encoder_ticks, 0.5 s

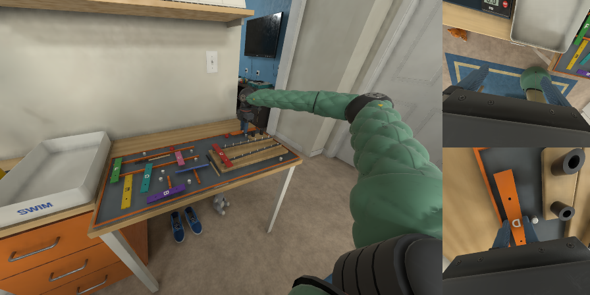R joints 102 59 -106 86 -84 84 -66, 847 -503 793, 0 0 -100, -100 -3 0, 27. L joints 154 72 -131 114 114 -103 37, 590 484 1071, 0 0 -100, 0 -100 0, 110. Torso joints 448. Base. Head -24 34. Camera 141 -36 1226, 76 -33 -56, -40 -92 0
3207,2718,841,3025,1097,3007,1298,27,3800,2872,560,3340,3340,880,2472,110,448,0,0,2048,1778,2432

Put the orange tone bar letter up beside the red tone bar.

3265,2735,840,3105,1115,3049,1565,0,3799,2872,560,3340,3340,881,2472,110,449,0,0,2048,1778,2432
